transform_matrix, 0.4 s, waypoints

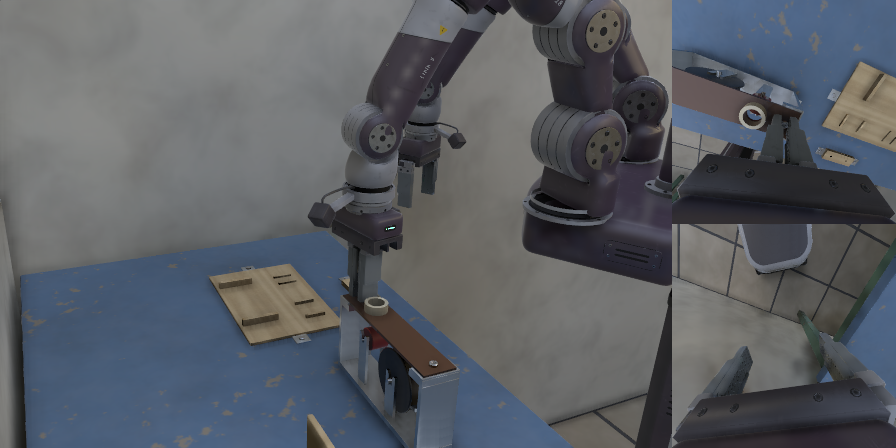R 412 -18 106, 0 0 -100, 0 100 0, 94. L 254 453 128, 0 1 -100, 93 -36 0, 10. Base. Camera -167 1170 550, 51 -78 -37, -83 -56 3
right matrix: -1.000 0.000 -0.001 0.412 0.000 1.000 -0.001 -0.018 0.001 -0.001 -1.000 0.106; gripper: 0.094
left matrix: 0.358 0.934 0.004 0.254 0.934 -0.358 0.008 0.453 0.009 0.001 -1.000 0.128; gripper: 0.010
base: 0.000 0.000 0.000

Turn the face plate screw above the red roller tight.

right matrix: -1.000 0.000 -0.001 0.413 0.000 1.000 -0.001 -0.017 0.001 -0.001 -1.000 0.106
left matrix: 0.403 0.915 0.006 0.254 0.915 -0.404 0.016 0.454 0.017 -0.001 -1.000 0.126; gripper: 0.000
